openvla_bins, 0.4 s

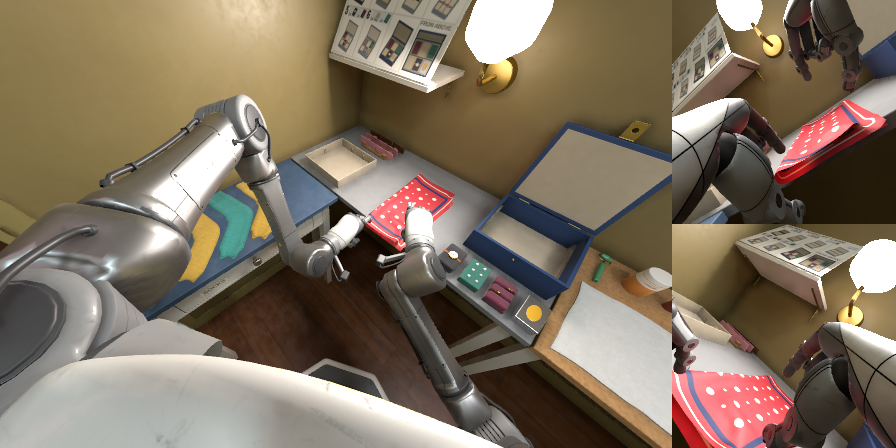R 213 -6 665, 16 -1 99, 16 -99 -3, 39, tips 12 13 134, 16 89 135, 7 47 81, -11 44 71. L 88 22 727, 44 7 90, -47 87 16, 39, tips 12 -13 133, 16 -89 136, 7 -47 80, -11 -43 71. Base. Camera 603, 0 -63 -78

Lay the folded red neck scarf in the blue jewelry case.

103 175 130 139 141 146 95 128 128 128 128 128 128 128 128 128 128 128 128 123 118 145 134 150 152 97 128 128 128 128 128 128 128 128 128 128 128 128 128 128 128
